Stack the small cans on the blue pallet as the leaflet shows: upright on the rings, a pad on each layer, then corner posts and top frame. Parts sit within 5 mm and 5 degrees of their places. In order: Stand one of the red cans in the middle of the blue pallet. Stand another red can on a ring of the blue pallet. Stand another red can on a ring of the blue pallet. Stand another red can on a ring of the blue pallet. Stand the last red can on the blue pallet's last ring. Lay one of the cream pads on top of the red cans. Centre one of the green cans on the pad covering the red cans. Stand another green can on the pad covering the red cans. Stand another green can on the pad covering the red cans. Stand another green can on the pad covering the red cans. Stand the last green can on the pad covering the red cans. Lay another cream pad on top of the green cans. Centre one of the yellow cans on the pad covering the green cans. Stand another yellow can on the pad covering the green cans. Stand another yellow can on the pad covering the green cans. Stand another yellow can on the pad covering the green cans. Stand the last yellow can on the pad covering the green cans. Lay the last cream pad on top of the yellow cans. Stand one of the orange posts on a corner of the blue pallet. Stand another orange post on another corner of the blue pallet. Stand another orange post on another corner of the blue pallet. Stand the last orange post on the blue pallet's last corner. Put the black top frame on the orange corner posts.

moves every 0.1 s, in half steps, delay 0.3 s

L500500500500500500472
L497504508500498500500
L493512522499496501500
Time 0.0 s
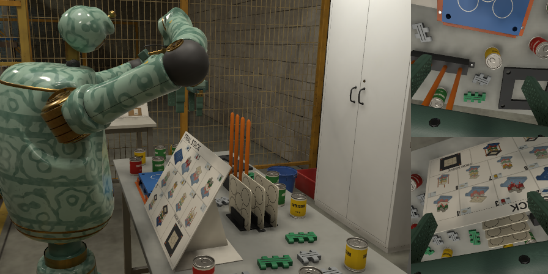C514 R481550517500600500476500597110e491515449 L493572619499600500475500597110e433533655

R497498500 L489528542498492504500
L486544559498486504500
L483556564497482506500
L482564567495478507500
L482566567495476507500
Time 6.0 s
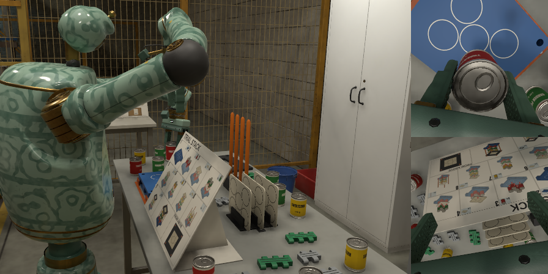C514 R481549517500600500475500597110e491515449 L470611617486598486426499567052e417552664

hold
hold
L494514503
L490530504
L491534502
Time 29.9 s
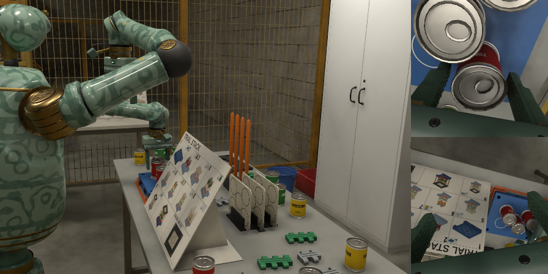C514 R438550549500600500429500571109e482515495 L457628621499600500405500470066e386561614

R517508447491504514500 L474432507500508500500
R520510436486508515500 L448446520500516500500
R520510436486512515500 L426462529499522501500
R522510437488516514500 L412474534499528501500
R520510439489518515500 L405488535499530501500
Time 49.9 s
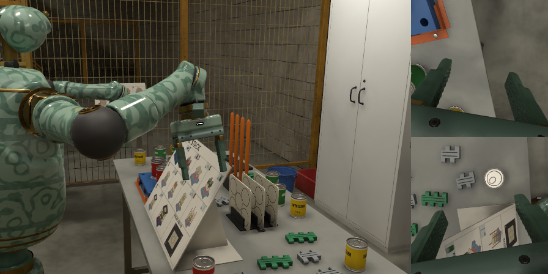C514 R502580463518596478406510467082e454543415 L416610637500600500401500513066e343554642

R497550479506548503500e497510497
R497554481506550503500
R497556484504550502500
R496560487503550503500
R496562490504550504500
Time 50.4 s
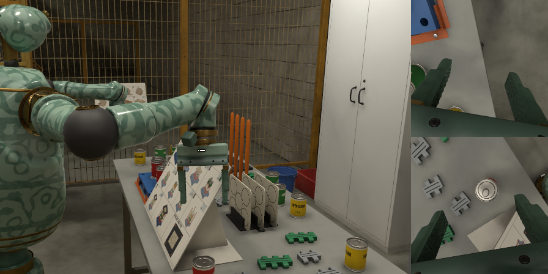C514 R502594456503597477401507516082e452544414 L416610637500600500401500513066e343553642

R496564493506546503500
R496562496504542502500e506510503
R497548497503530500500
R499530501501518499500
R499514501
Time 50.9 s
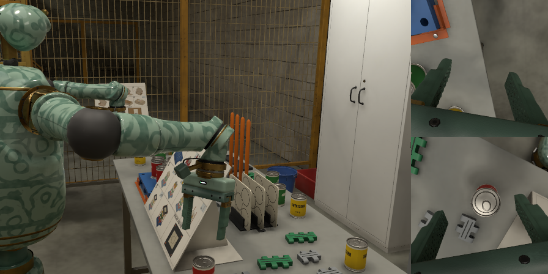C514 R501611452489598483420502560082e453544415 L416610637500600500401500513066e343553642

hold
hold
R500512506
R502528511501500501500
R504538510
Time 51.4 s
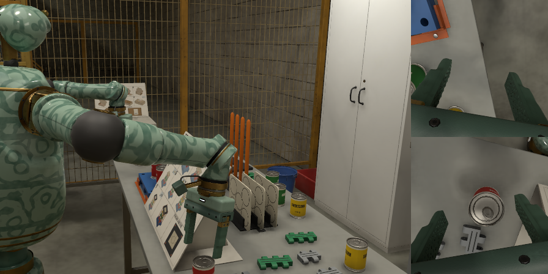C514 R501619452486598486431501572082e455545415 L416610637500600500401500513066e343553642

R502544509501498499500
R500542506501498499500
R500534503
R500530500
R500528500
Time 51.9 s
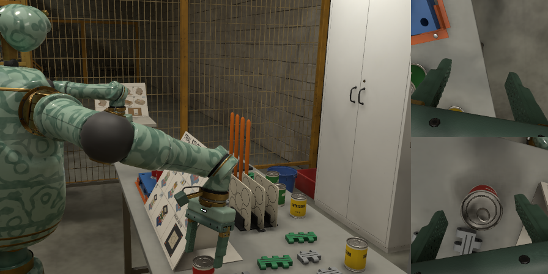C514 R501628455486598487430500572082e458546418 L416610637500600500401500513066e343553642

R500522500
R499514499
hold
R499500501
hold
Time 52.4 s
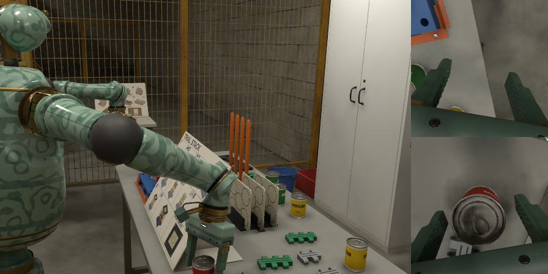C514 R502636455486598487430500571082e461547420 L416610637500600500401500513066e343553642

hold
R500500500500500500460
R499500499500500500460
R499498499500500500460
hold
R500496500
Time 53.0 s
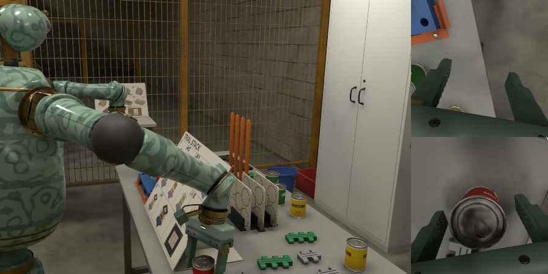C514 R502637455486598487430500571081e462548420 L416610637500600500401500513066e343553642

R500480500
R500456500e482498486
R499430499e475496482
R496410501e477494483
R491406505
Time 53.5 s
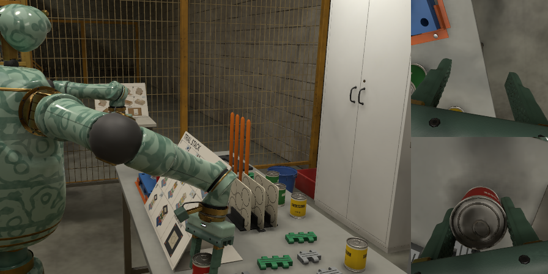C514 R502634455486598487430500571052e461547420 L416610637500600500401500513066e343553642

R482412510
R462426526499494501500
R441434542499484501500
R432442553499478501500
R430450560500476503500e504494502
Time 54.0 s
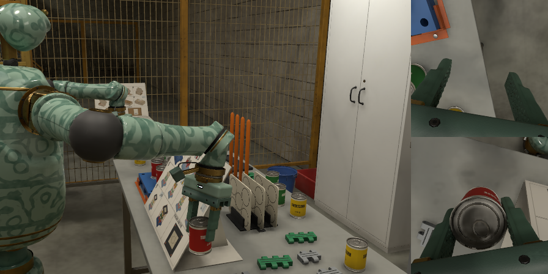C514 R498611457487598487430500571052e454545415 L416610636500600500401500513066e343553642

R432454564500472503500e518500511
R434458570501470501500
R437460576501470501500
R438462580500468503500
R442464582500466503500
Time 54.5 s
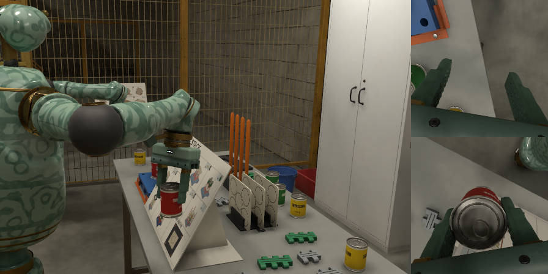C514 R480596472491598484415501553052e454542415 L416610637500600500401500513066e343554642

R449468581501468501500
R466480558503478503500e562524568
R481490533500486503500e531496540 Le501500501
R489492518500492500500e517482525
R491488519500492500500e516478523 Le499500501
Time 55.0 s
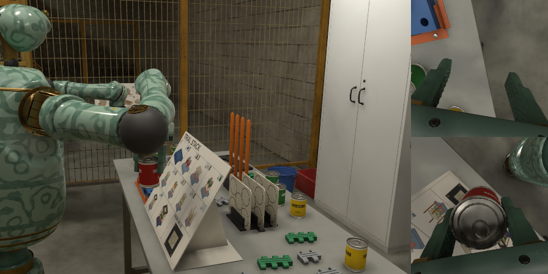C514 R464587493495598482403500526052e472546431 L416610637500600500401500513066e343553642

R492490518500492500500
R492492518500494500500
R492492518500494500500
R491492517500492500500
R489492518500492500500
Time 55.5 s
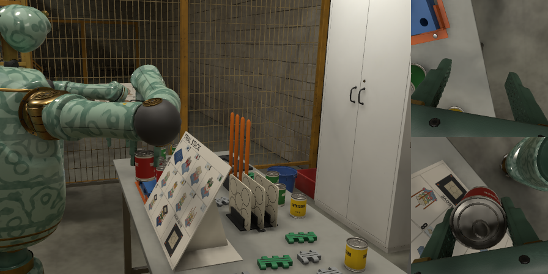C514 R462585499496598481402500518052e478544439 L416610637500600500401500513066e343554642

R490492522500492500500
R483484550500482500500e527470562
R476476581500470500500e537460604
R475474598500464500500e531454618
R479478602501462501500e517456617
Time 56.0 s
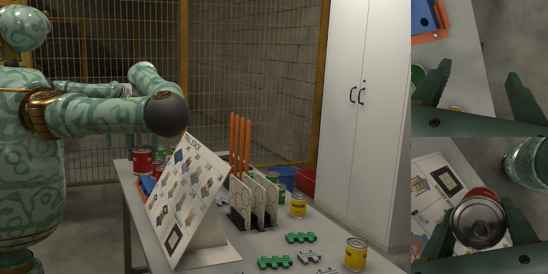C514 R459583505498598480400500510052e482541446 L416610636500600500401500513066e343553642

R488480603503462500500e507470615
R493482603503462500500e500482608
R500486605503462500500e494486597
R509490605503462500500e487492593
R516492604503464500500e483496586
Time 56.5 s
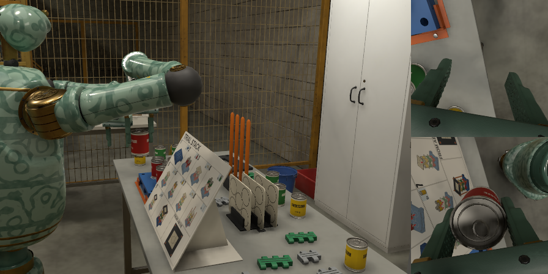C514 R454577532505598480403500475052e488530478 L416610637500600500401500513066e343553642

R520496603501464499500e480502583
R527504602501464499500
R535508601503464500500
R539514597503464500500e478528565
R545518594501466499500
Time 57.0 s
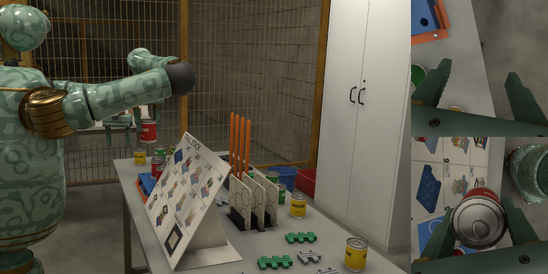C514 R457575561511598483418499443052e484527504 L416610637500600500401500513066e343553642

R549526590503468497500
R551534586503468497500
R551546578503470497500
R550558568501470499500
R544572552501472499500
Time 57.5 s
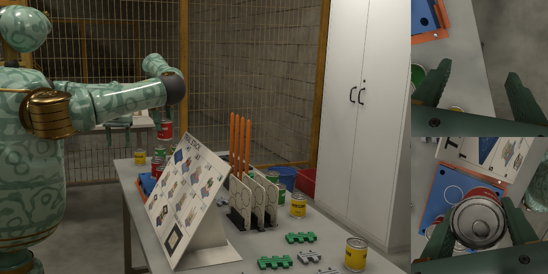C514 R469580588515598488440500420052e477537523 L416610637500600500401500513066e343553642

R534578534501478499500
R519564518503484497500
R508542506503490497500
R503520500
R501506499500498500500
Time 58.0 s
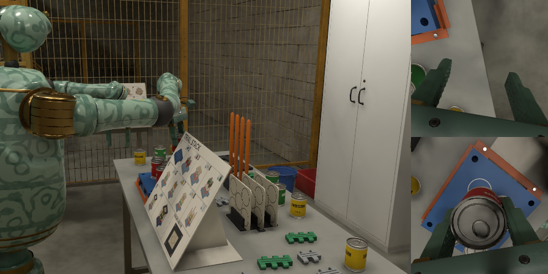C514 R480599604518598492462500408052e467555536 L416610637500600500401500513066e343554642

hold
hold
R499512499
R496528498
R497546500
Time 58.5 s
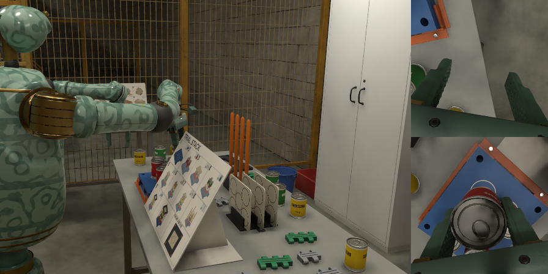C514 R481603604519598494465501406052e467559536 L416610637500600500401500513066e343554642

R499558499
R499552499
R499542499
R499536499
R500532500
